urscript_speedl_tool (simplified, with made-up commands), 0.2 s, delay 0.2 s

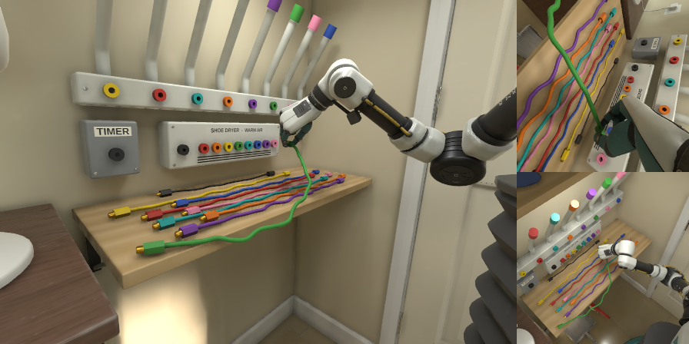R 96 60 723, -5 66 75, -92 26 -28, 3, tips 16 35 123, 16 61 125, 7 45 63, -10 43 56, -22 42 51. Base. Camera 979, 1 20 98, 100 -3 0

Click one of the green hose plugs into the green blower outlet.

speedl(in_tool([-0.073, 0.171, 0.018, -0.46, -0.08, -0.49]), a=5)
rq_move(255)
set_thumb([0.000, 0.000, 0.000])
set_index([0.000, 0.000, 0.000])
set_middle([0.000, 0.000, 0.000])
set_ring([0.000, 0.000, 0.000])
set_little([0.000, 0.000, 0.000])
set_base([0.000, 0.000, 0.00])
